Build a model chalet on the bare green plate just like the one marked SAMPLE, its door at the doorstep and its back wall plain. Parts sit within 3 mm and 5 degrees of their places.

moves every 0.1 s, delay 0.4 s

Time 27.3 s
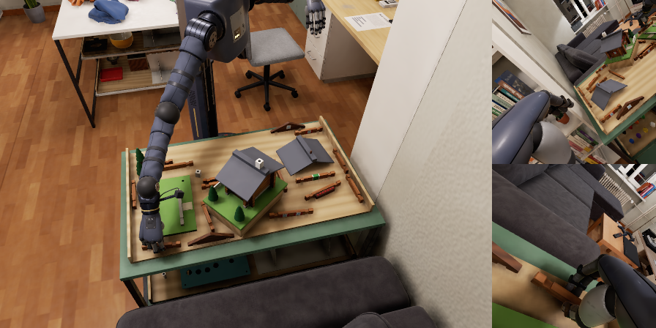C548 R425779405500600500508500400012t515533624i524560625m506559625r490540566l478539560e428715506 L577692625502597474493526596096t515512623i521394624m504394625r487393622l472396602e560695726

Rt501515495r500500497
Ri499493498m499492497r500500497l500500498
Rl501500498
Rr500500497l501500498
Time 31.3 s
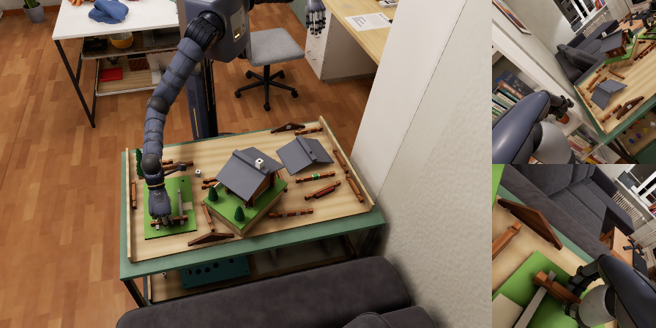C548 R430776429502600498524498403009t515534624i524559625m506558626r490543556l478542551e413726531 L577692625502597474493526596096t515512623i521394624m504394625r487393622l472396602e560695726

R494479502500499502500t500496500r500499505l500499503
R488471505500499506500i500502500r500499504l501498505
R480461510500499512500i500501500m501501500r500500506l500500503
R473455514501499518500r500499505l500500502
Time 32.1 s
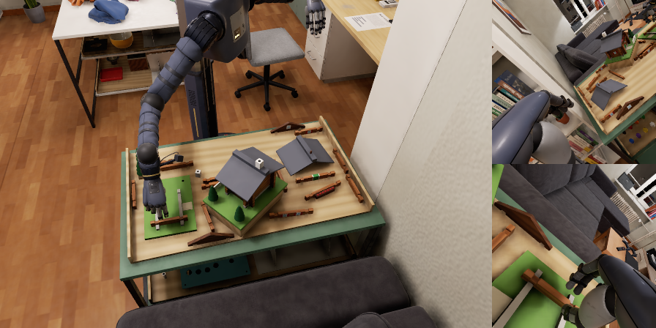C548 R424762431492600498525500403022t515528624i524565625m506565625r490541562l478540557e406722533 L577692625502597474493526596096t515512623i521394624m504394625r487393622l472396602e560695726

R478485513503500507500l501500501
R485491509502500504500e497498505
R492496505501500502500l501499501e501503503
hold
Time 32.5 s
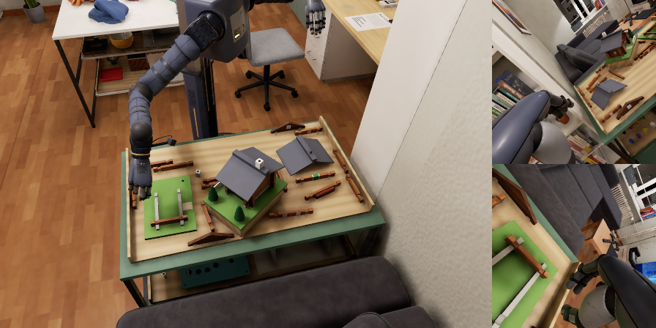C548 R409745440467594501524510404022t515528624i524565625m507566625r490540566l478540559e397713537 L577692625502597474493526596096t515512623i521394624m504394625r487393622l472396602e560695726

hold
hold
R500502500 L500502500
R500507500e500507500 L500507500e500508500
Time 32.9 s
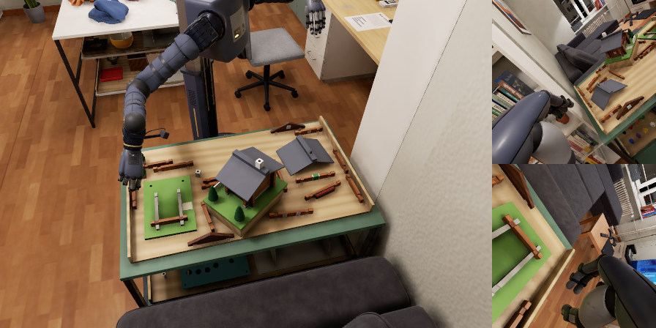C548 R401741444461592504524514404022t515528624i524565625m507566625r490540566l479539560e395711539 L577692625502596474493526596096t515512623i521394624m504394625r487393622l472396602e560695726

R500515500e500515500 L500515500e501516500
R500522500e500521500 L500522500e499521500
R500525500e501522501 L500525500e497522502
R500523500e500521501 L500523500e498520501
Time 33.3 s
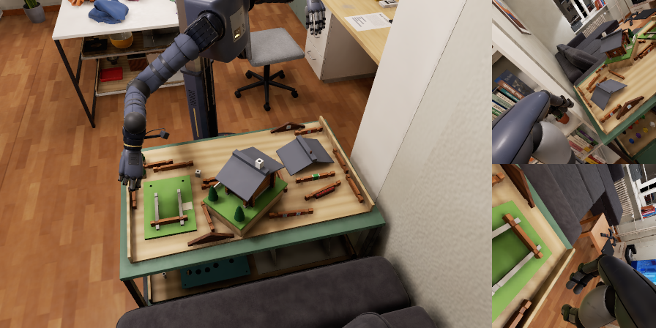C548 R401741444460592504524514404022t515528624i524565625m507566625r490540566l479539560e395712539 L577693625502597474493526596096t515512623i521394624m504394625r487393622l472396602e560695726

R500521500e500521500 L500521500e499520501
R500519500e500520500 L500520500e500520500
R500519500e500520500 L500519500e500520500
R500519500e500519500 L500518500e501520500
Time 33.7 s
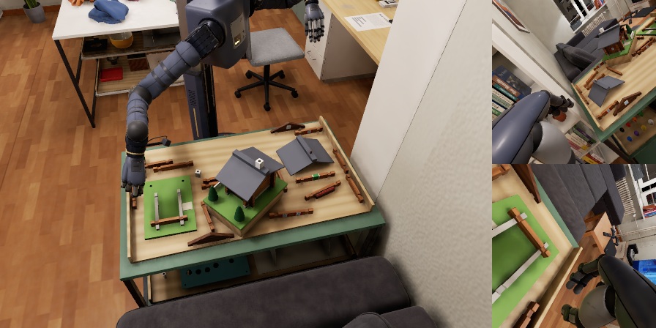C548 R401751444460592504524514404022t515528624i524565625m507566625r490540566l479539560e395720540 L577703625502597474493526596096t515512623i521394624m504394625r487393622l472396602e559703726

R500519500e500520500 L500519500e501520500
R500518500e499520500 L500519500e501520500
R500515500e499519499 L500515500e503519498
R500508500e499512499 L500508501e503512498
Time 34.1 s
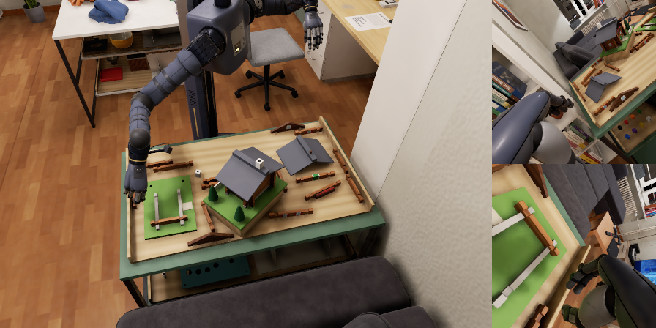C548 R401760444461592504524514404022t515528624i524565625m507566625r490540566l479539560e395728540 L577711625502597474493526596096t515512623i521394624m504394625r487393622l472396602e559711726

hold
hold
L500500500
hold
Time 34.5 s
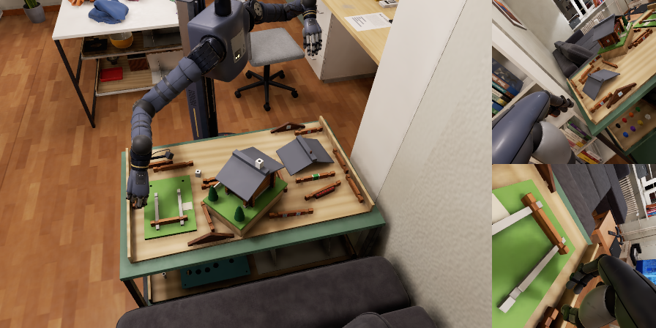C548 R401766444461592504524514404022t515528624i524565625m507566625r490540566l479539560e395737539 L577718625502596474493526596096t515512623i521394624m504394625r487393622l472396602e560720726

hold
R496500502500500501500
R490499505499499502500
R487502506500499505500
R488507507501499507500e500503507
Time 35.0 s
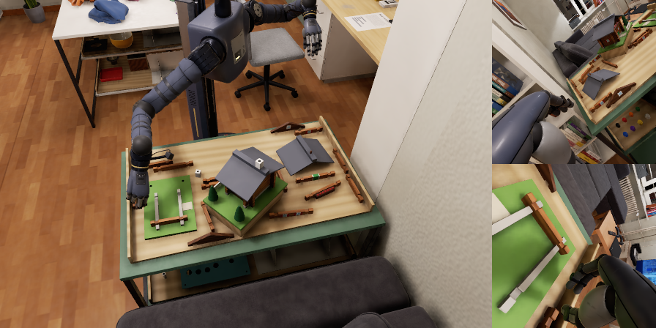C548 R401767444461592504524514404022t515528624i524565625m507566625r490540566l479539560e395738539 L577718625502597474493526596096t515512623i521394624m504394625r487393622l472396602e560721726

R491510506501500507500e504509506
R493510504501500504500e506511505
R496507503501500502500e504507503
hold
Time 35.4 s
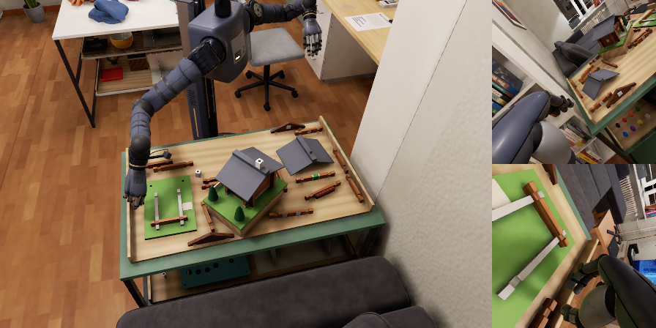C548 R397767446456590504524516404022t515528624i524565625m507566625r490540566l479539560e394737541 L577718625502596474493526596096t515512623i521394624m504394625r487393622l472396602e560721726

hold
hold
R500503499502495500500
R499506498505490500500
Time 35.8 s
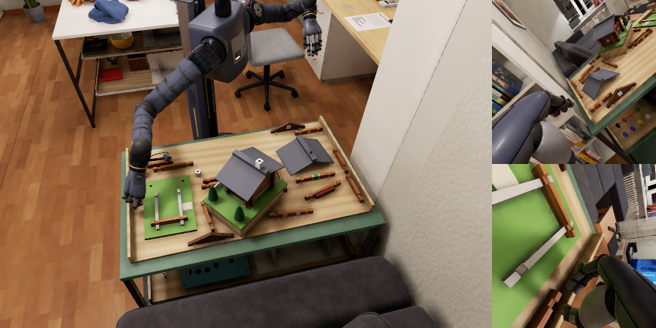C548 R394771448451587505523518404022t515528624i524565625m507566625r490540566l479539560e395741543 L577718625502597474493526596096t515512623i521394624m504394625r487393622l472396602e560721726

R499509499505490500500
R500511500503493499500
R500512500502497500500
R500512500501499500500
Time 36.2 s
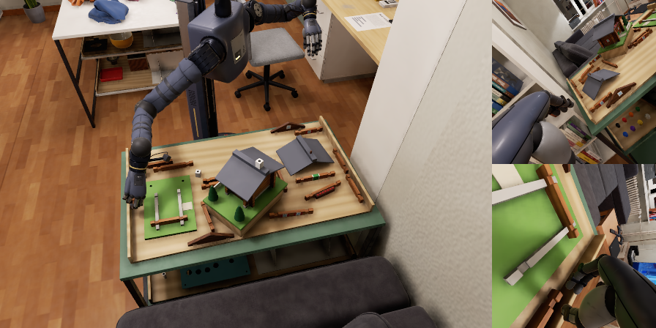C548 R394771448451587504526519405022t515528624i524565625m507566625r490540566l479539560e395741543 L577718625502597474493526596096t515512623i521394624m504394625r487393622l472396602e560721726

R500509500
R500506500t500503500i500496500m500495500
R499502502t500504500
R499500503t500499500i500495500m500494500
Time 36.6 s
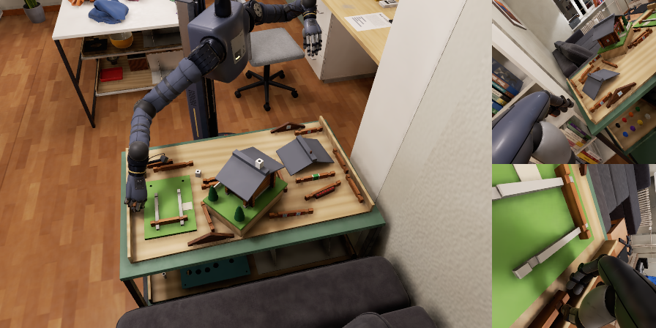C548 R394776447450587504536525410022t515528624i524565625m507566625r490540566l479539560e395740543 L577718625502596474493526596096t515512623i521394624m504394625r487393622l472396602e560721726

Rt501500500i500499500m500499500
Rt501503499i500499499m500499499r500500499l500500499
R501500495t501506498i499499499m499498498r500500497l500500497
R502500489t501507499i499498500l501500497
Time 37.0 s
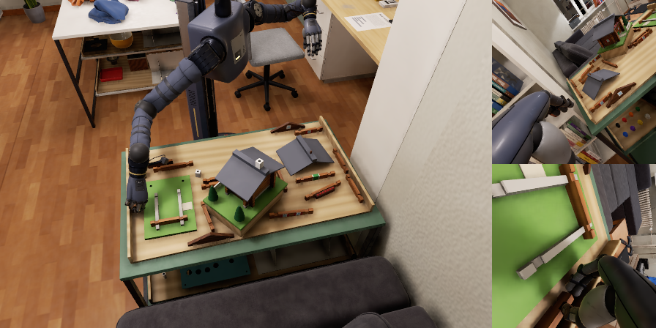C548 R394778448451587504536524410016t514531624i524562625m507561626r490540566l479539560e395740543 L577718625502596474493526596096t515512623i521394624m504394625r487393622l472396602e560721726

R504501485t501504499r500500497
R504501483t500501500i500499500m500499500r500500497l501500497
R504501481t501502500
R505501480t501503500r500501498l500501498
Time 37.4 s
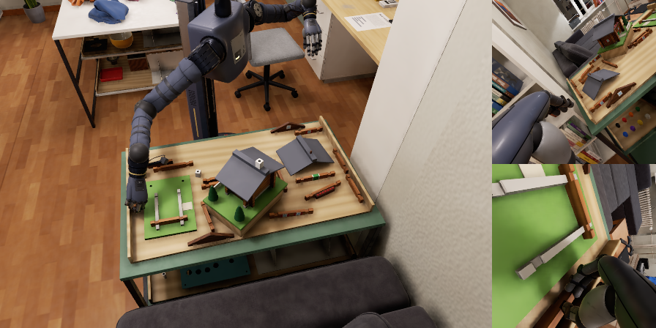C548 R394778447451587504536524410012t515533623i523561625m506559624r490540564l479539558e395740543 L577718625502596474493526596096t515512623i521394624m504394625r487393622l472396602e560721726

R506500478t501502500
R505501477
R505501476t501503499
R506501476
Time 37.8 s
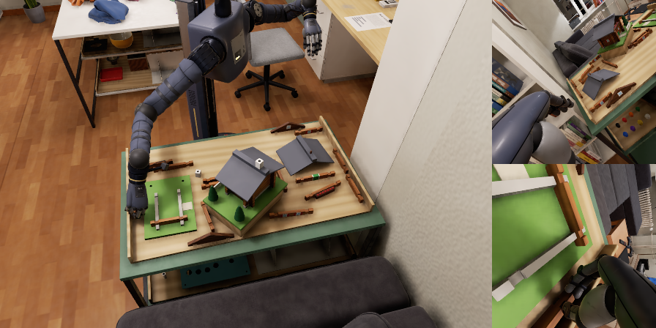C548 R396778439451587504536525410012t514532624i523559625m506558624r490540561l479539555e397739536 L577718625502596474493526596096t515512623i521394624m504394625r487393622l472396602e560721726

R507501474
R506501474
R506501474
R506501474i500499500m500499500
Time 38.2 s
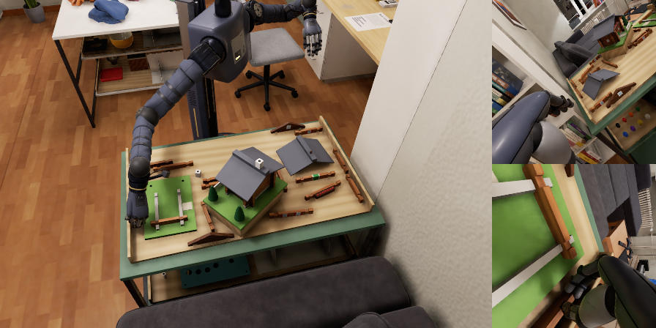C548 R398778431451587504536525410012t515532624i523559625m506558624r490541560l479540554e401737527 L577718625502596474493526596096t515512623i521394624m504394625r487393622l472396602e560721726

R507501473t501504499
R507500473t501505499m500498500r499501499l500501499
R506500474t501506499i500499500r499501498
R506501476
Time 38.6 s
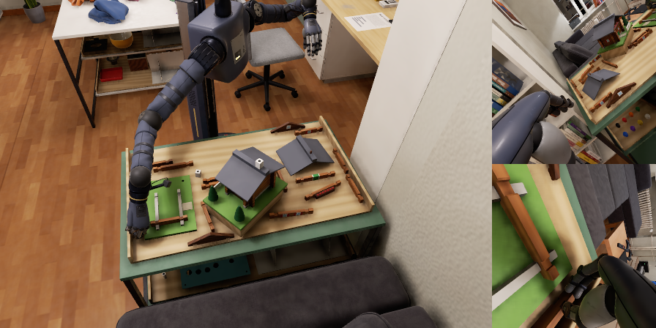C548 R401778418451587504536525410012t514532624i523559625m506558624r490541560l479540554e406733517 L577718625502596474493526596096t515512623i521394624m504394625r487393622l472396602e560721726

R508501478499498500500i500499500m500498499r500501498l500500499
R510501481499495500500
R513500485500492500500t501506499i500499500m500497499
R515500489500489500500
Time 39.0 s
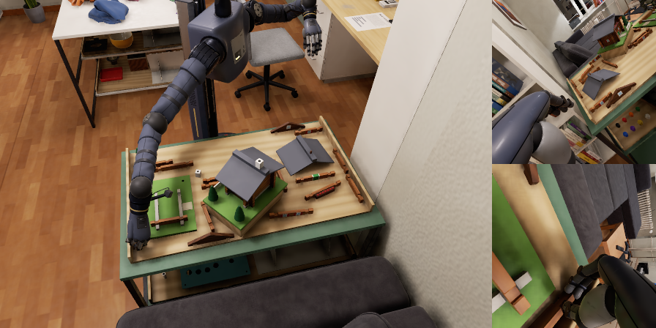C548 R403778407451587504536525410010t515533624i523558625m506558625r490541559l479541553e414727506 L577718625502596474493526596096t515512623i521394624m504394625r487393622l472396602e560721726

R516501492500488500500
R516501494499489500500t501504499
R514501495499491499500t501506499i500499500m500496499
R512501496500492499500t501503499m500498499
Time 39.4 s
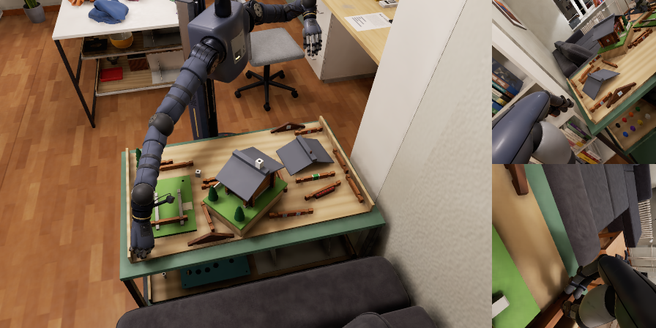C548 R408778399450587500543525413009t514534624i523557625m506558625r490542558l478541553e422722498 L577718625502596474493526596096t515512623i521394624m504394625r487393622l472396602e560721726

R508502497t500502500i500500499m501500500
R504502497t500500499i500501500m500502500
R501499498t500498499i500503500m500503500
R500495499t501498500i500505501m499505501
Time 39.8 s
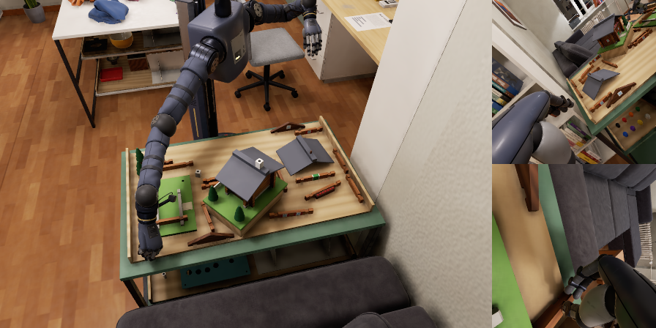C548 R415778397451587492556524421008t515533624i523556625m506556624r490542558l478541553e424722496 L577718625502596474493526596096t515512623i521394624m504394625r487393622l472396602e560721726

R500489500t500496500i500505500m500505500
R500486501t500496501i500506501m500506501r500498503l500500502
R500490500r500497504
Ri501503500r500499506l501499505
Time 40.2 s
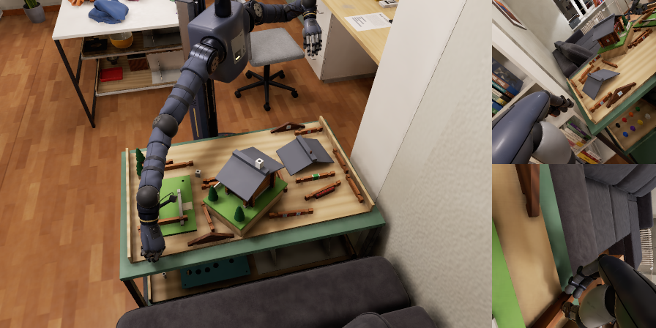C548 R416777395451587491558524422011t514532624i523558624m506559624r490542558l478541553e426721495 L577718625502597474493526596096t515512623i521394624m504394625r487393622l472396602e560721726

hold
Rt501500500i500501500r500501503l500499504
R499498501t501499500i500502501m500501500r500500502
R501488502r500500502
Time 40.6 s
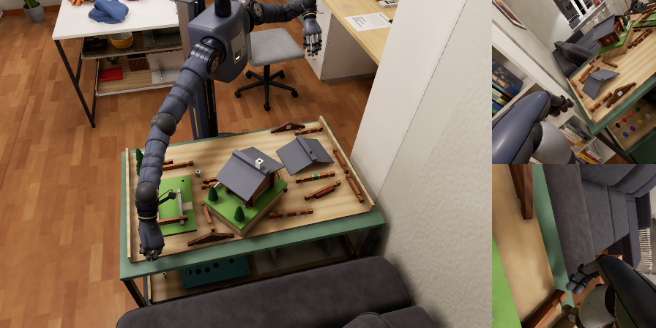C548 R416773396452587491558524422022t514528624i523564625m506565625r490540561l478541554e425720496 L577718625502596474493526596096t515512623i521394624m504394625r487393622l472396602e560721726

R502475503i500501500l501500501
R503460504
R504449508
R505442512
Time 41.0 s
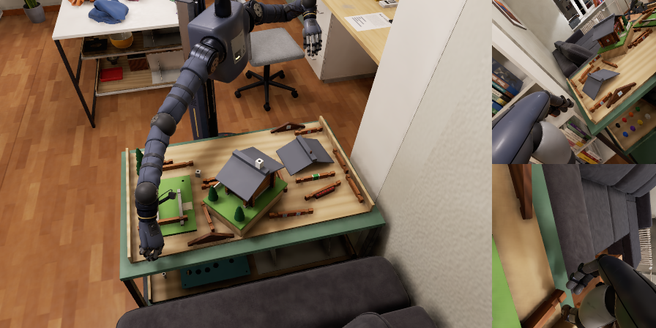C548 R416772396452587491558524422024t515527624i524566626m506566626r490540565l478539559e425720496 L577718625502597474493526596096t515512623i521394624m504394625r487393622l472396602e560721726

R506439516501501499500
R507438521501502497500
R507440527501502496500
R507444533502503495500
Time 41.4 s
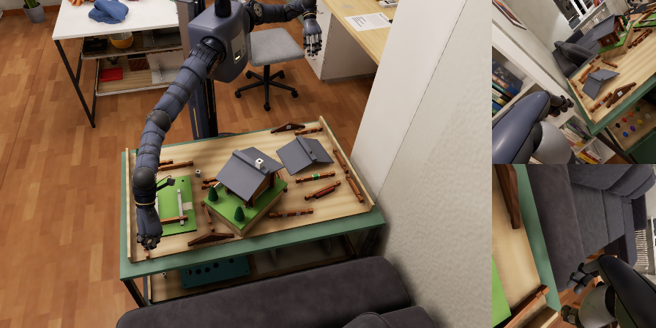C548 R418757397452587490558524422025t515527625i524567625m506566626r490540566l479539560e420717497 L577718625502597474493526596096t515512623i521394624m504394625r487393622l472396602e560721726

R508447537503504494500e497495501
R510452543504506493500
R511459546504507492500
R511471539504506492500
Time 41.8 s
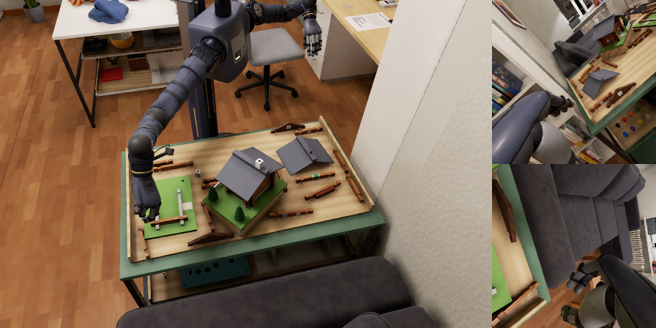C548 R421728408456589491558521421025t515527625i524567625m506566626r490540566l479539560e418715498 L577718625502597474493526596096t515512623i521394624m504394625r487393622l472396602e560721726

R510481530505506493500e497498502
R510486525505505493500e486490506
R510487525504505493500e478486511
R515489529504508489500e478489513
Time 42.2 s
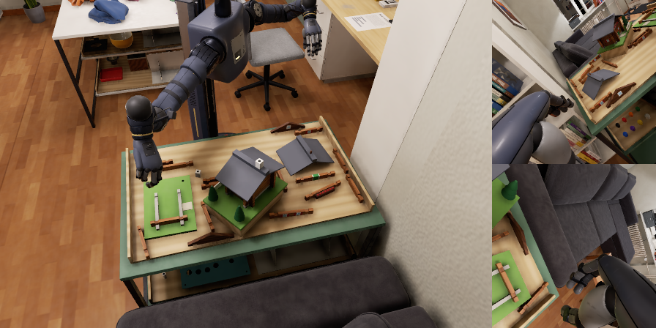C548 R426709426465594497553517417025t515527625i524567625m506566626r490540566l479539560e417715498 L577718625502597474493526596096t515512623i521394624m504394625r487393622l472396602e560721726

R523491533503512483500e481499515
R525498528497513478500e486517517
R523507520491513475500e489534522
R517515513488512475500
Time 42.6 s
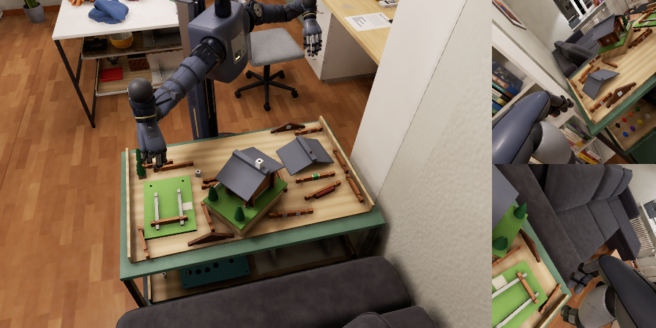C548 R430703436474596504549517415025t515527625i524567625m506566626r490540566l479539560e412712501 L577718625502597474493526596096t515512623i521394624m504394625r487393622l472396602e560721726

R512520508486511478500
R510531505486509481500
R510544504488508485500
R511556503491506489500
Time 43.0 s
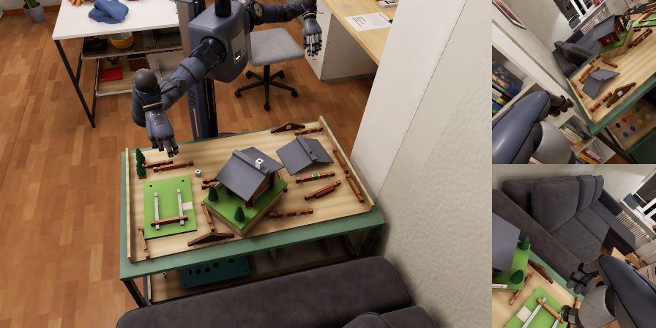C548 R441702448503600501536500407025t515527625i524567625m506566626r490540566l479539560e405718509 L577718625502597474493526596096t515512623i521394624m504394625r487393622l472396602e560721726

R511562502494504492500
R511565502496503494500
R511565501497502496500
R510564501498501497500
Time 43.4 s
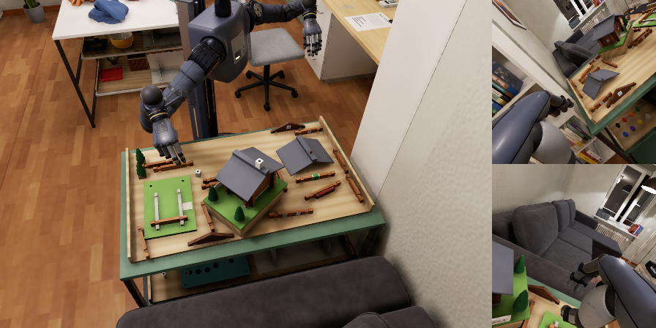C548 R447718450530592477517471406025t515527625i524567625m506566626r490540566l479539560e405741525 L577718625502597474493526596096t515512623i521394624m504394625r487393622l472396602e560721726

R510562500499501498500
R509554500
R507544500
R505532500
